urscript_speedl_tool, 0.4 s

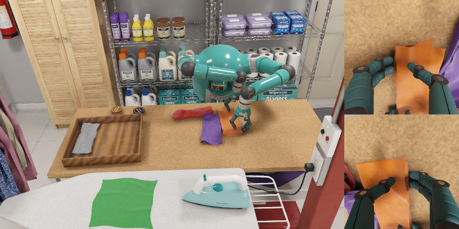R 317 1084 1533, -11 99 0, 99 11 -1, 29, tips 0 -22 144, 12 24 145, -12 25 145. L 323 1084 1355, -11 99 -1, -99 -11 0, 29, tips 0 21 144, 12 -26 146, -12 -24 145. Base. Camera 1102, -3 58 81, 100 5 0

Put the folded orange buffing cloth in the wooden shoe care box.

speedl(in_tool([-0.001, -0.010, 0.000, 0.10, 0.00, 0.00]), a=5) # right
rq_move(255) # right
set_thumb([0.000, 0.020, -0.005]) # right
set_index([0.000, -0.018, -0.004]) # right
set_middle([0.000, -0.020, -0.004]) # right
speedl(in_tool([-0.002, 0.010, 0.001, -0.08, -0.01, -0.01]), a=5) # left
rq_move(255) # left
set_thumb([0.000, -0.030, -0.010]) # left
set_index([0.000, 0.028, -0.008]) # left
set_middle([0.000, 0.026, -0.006]) # left
set_base([0.000, 0.000, 0.000])
